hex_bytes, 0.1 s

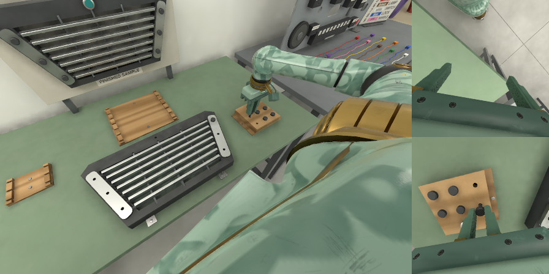R 184 476 499, 0 100 1, -83 1 -55, 18. L -415 413 -115, 0 100 0, -46 0 -89, 110. Base. Head -44 53. Camera 545, 0 80 61, 100 0 0

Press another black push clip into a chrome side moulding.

80F8B5797800800800FFF800800800800800800000800800800800800
